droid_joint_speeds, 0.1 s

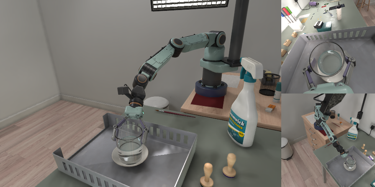R joints -15 87 54 36 9 20 113, 559 406 78, 41 71 -57, 87 -50 0, 76. Camera 632 846 412, -23 -89 -39, -96 27 -5

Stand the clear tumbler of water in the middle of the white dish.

[0.00, 0.00, 0.01, 0.03, 0.02, -0.07, 0.02, 0.43]
